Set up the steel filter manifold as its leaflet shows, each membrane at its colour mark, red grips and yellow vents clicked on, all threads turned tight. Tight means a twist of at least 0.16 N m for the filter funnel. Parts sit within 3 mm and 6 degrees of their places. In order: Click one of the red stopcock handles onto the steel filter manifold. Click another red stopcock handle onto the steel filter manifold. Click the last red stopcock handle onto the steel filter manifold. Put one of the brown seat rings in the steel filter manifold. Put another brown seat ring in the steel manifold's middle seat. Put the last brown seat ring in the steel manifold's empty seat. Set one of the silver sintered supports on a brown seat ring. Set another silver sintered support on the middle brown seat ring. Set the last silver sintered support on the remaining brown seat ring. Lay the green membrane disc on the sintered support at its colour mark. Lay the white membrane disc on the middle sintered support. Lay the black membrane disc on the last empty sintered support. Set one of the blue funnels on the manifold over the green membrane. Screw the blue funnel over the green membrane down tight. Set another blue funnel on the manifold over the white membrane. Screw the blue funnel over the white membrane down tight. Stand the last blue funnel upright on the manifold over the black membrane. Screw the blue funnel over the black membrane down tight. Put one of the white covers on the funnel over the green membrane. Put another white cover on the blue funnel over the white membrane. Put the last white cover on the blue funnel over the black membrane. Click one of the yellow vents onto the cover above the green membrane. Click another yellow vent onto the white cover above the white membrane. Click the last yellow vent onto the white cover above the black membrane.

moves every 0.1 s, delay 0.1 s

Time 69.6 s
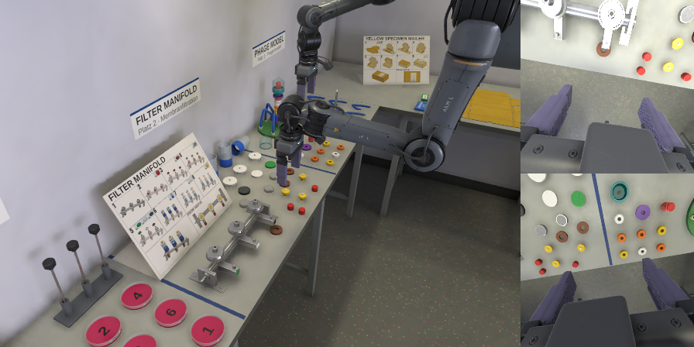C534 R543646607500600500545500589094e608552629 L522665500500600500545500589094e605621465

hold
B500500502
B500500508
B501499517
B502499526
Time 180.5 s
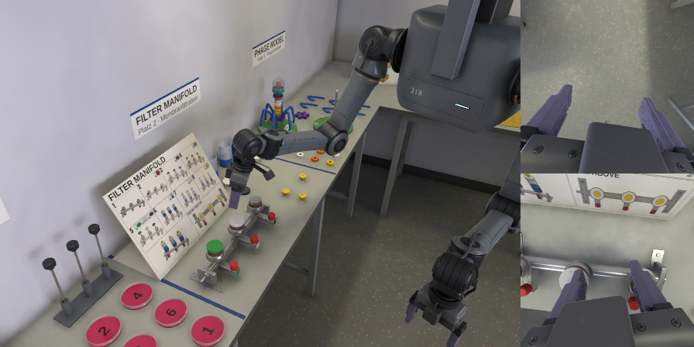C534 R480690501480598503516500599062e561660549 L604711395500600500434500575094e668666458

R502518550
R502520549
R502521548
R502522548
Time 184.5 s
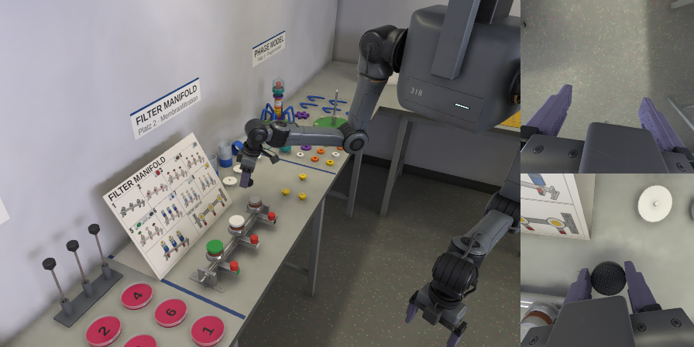C534 R485703542480598504516500599047e582666562 L604711395500600500434500575094e668666458

R509478461e492500492
R510482459e490499494
R510486459e490498495
R509492463e491498494
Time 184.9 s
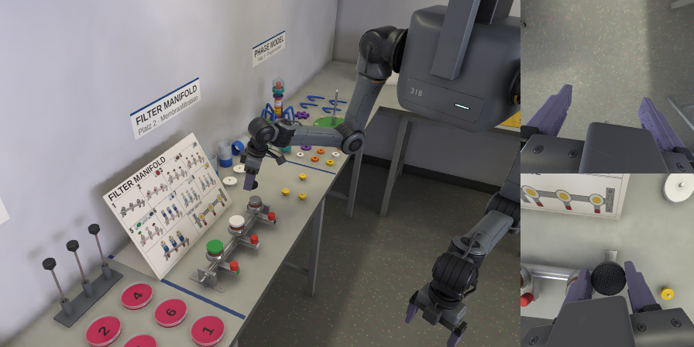C534 R490692523480598504516500599047e579665560 L604711394500600500434500575094e668666458

R507498470e493499495
R505502479e496499496
R503503487e498499498
Re500500499
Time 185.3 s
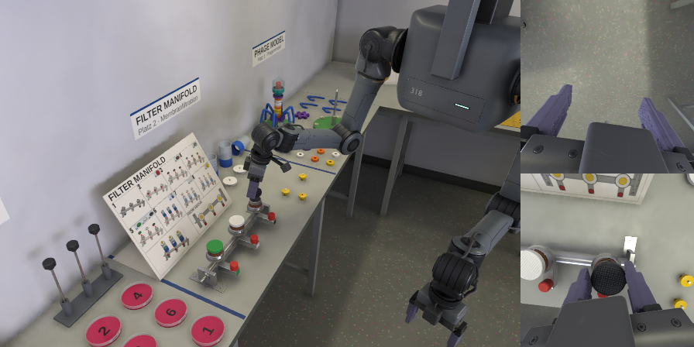C534 R493691511480598504516500599047e575665558 L604711394500600500434500575094e668666458

R501501499
hold
hold
R500505500
R500510501
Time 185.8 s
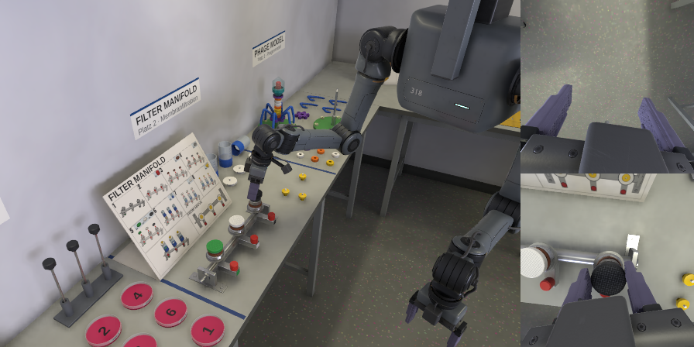C534 R493692510480598503516500599047e575665558 L604711394500600500434500575094e668666458

R500512501
R500511500
R500508500
R500505500
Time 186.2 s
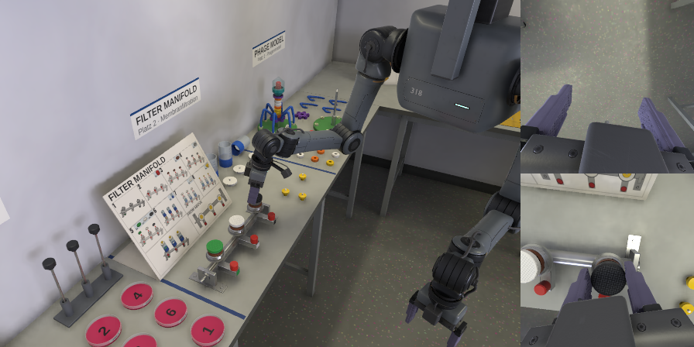C534 R493696511480598504516500599047e576665559 L604711395500600500434500575094e668666458

hold
hold
R500500500500500500515
hold
hold
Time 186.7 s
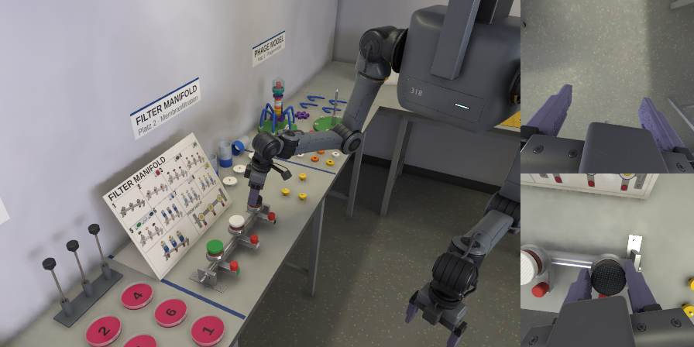C534 R493698511480598503516500599047e576665560 L604711394500600500434500575094e668666458

hold
R500499500
R500495501
R500489504500500500509
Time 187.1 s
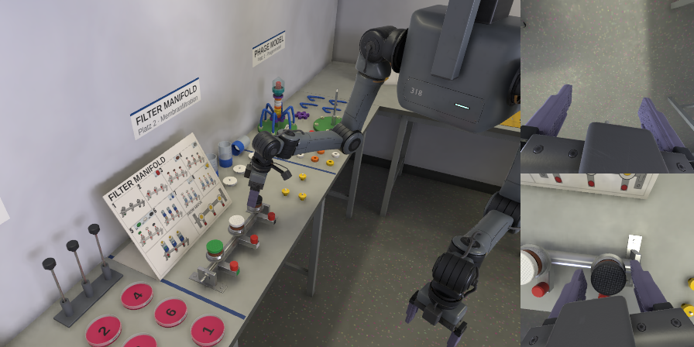C534 R493697511480598503516500599062e576665560 L604711394500600500434500575094e668666458

R500480516500502500500
R499474531500503501500
R494478543500504501500
R488485548501505501500
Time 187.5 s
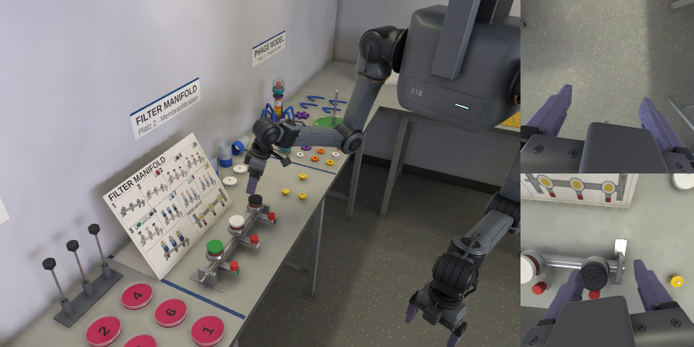C534 R493688520479598504519500598071e577665560 L604711394500600500434500575094e668666458

R482491549501505501500
R478496549501505502500
R476501547501506502500
R475504547501506502500
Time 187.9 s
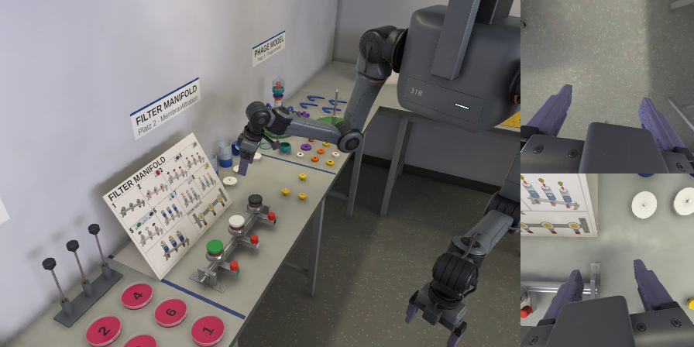C534 R486685539478597506526500597071e577665562 L604711394500600500434500575094e668666458

R472505545501506502500
R470507543501506502500
R468509541501505502500
R466510540501505502500
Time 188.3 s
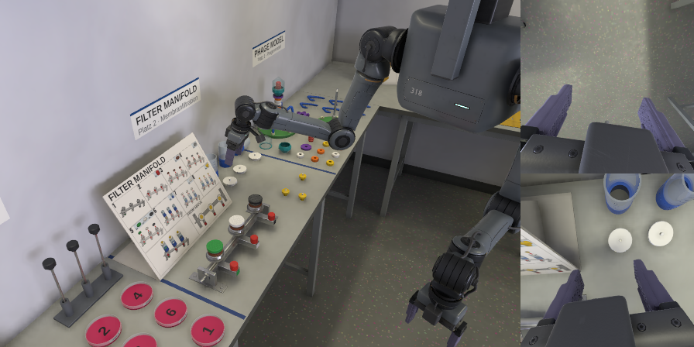C534 R471688561476597509536500593071e571663565 L604711394500600500434500575094e668666458

R463510537501505503500
R462511532501505503500
R465510525501504502500
R469508518501503501500
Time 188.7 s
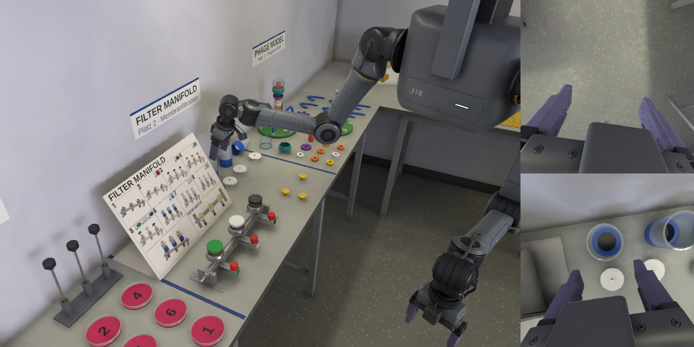C534 R455693577474596512542500591071e560659568 L604711395500600500434500575094e668666458

R477506511
R486503506500501501500
R494502502
hold
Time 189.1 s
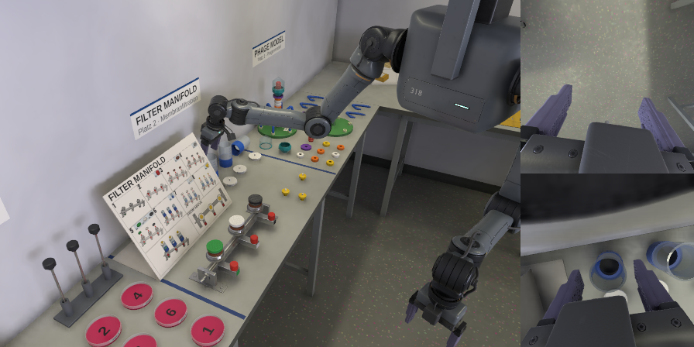C534 R446695581474596513545500589071e551654569 L604711395500600500434500575094e668666458

hold
hold
R500506499
R501512499
R501518499
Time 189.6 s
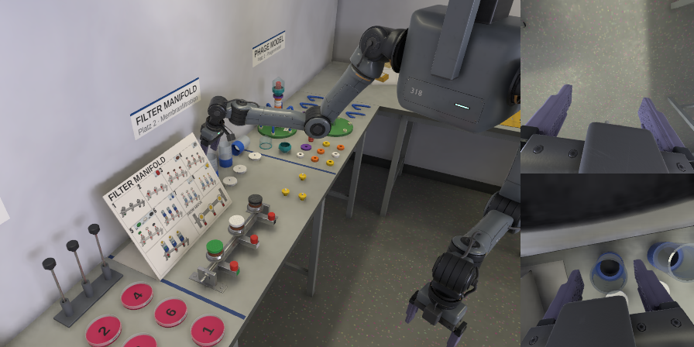C534 R446696581473596513545501589071e551654569 L604711395500600500434500575094e668666458

R500521500
R500520500
R500516500
R500512499
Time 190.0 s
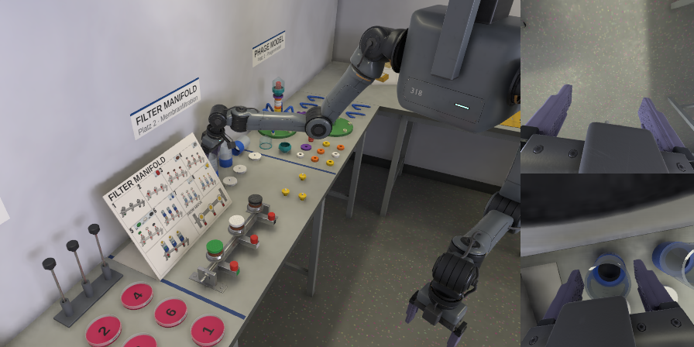C534 R446704581474596513545500589071e551655569 L604711394500600500434500575094e668666458

R500507500
R500503500
hold
R500500500500500500475
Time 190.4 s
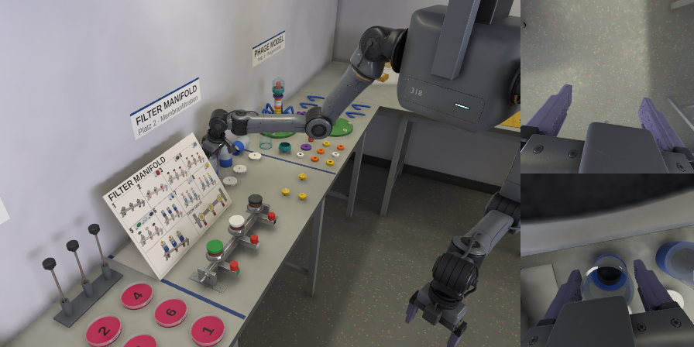C534 R446708581473596513545500589071e551655569 L604711394500600500434500575094e668666458

hold
hold
hold
hold
hold
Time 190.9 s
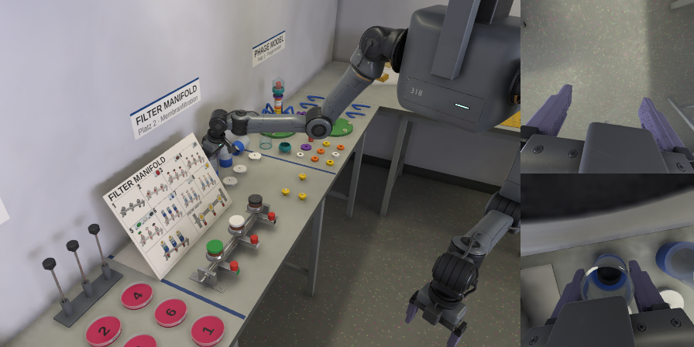C534 R446708581473596513545500589058e551655569 L604711394500600500434500575094e668666458

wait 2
R500495500
R502489499
R507479496500499500500
R515470491500498499500
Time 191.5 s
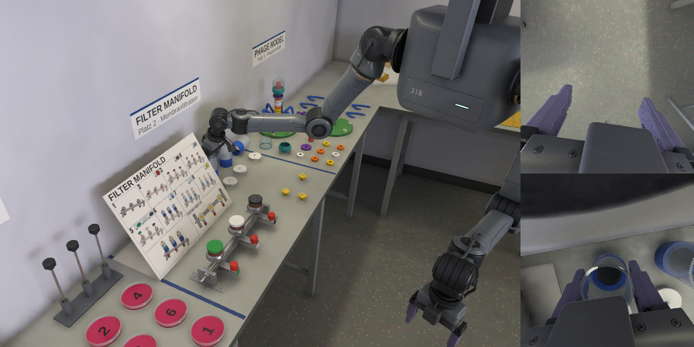C534 R446706581473596513545501589058e552655569 L604711394500600500434500575094e668666458

R523467482500497499500
R528469473500496500500
R530473466500495499500
R528477461500494499500
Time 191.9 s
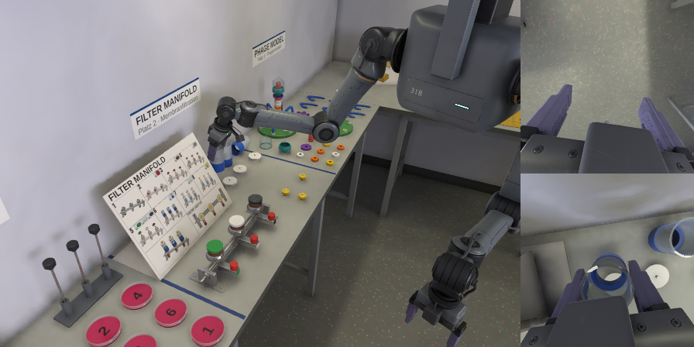C534 R454693575473596512541500591058e559659568 L604711395500600500434500575094e668666458

R525480457500494499500
R523482455500493499500
R521484453500493499500
R519486451500493499500e505503489
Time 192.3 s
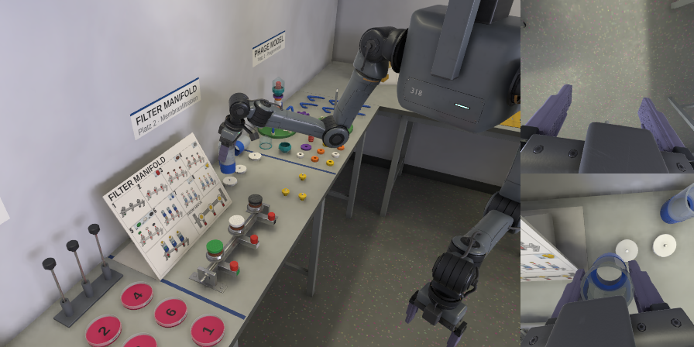C534 R468682555473596509532500595058e566662565 L604711395500600500434500575094e668666458

R517488450499493499500
R515490449499493500500
R512491448500492500500
R510493448500492500500
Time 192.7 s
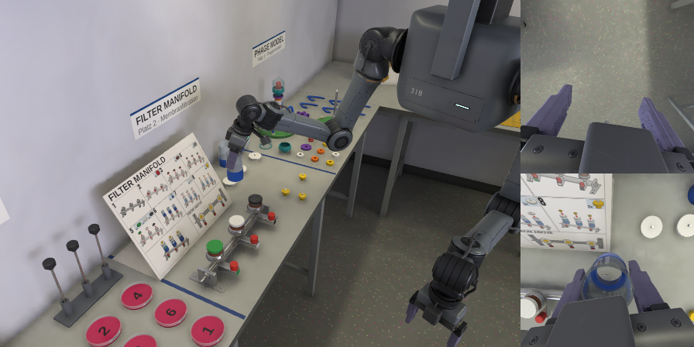C534 R476677534472596506521500598058e567663561 L604711394500600500434500575094e668666458

R507494447499493500500
R506495447499493500500
R503496447500492500500
R501497447500492500500
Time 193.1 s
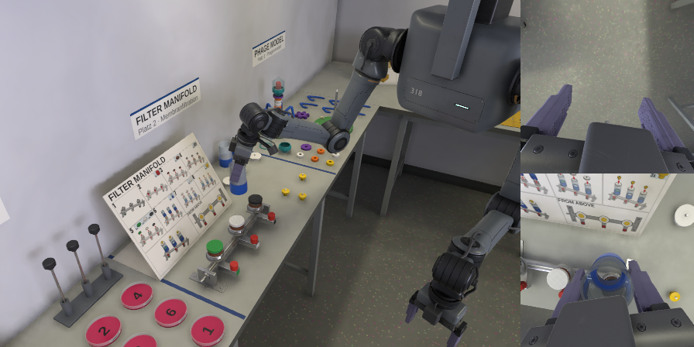C534 R480674510471596503510500599058e563661555 L604711394500600500434500575094e668666458

R497497447499493500500
R494499447499493500500
R491500447500494500500
R487501448500494501500
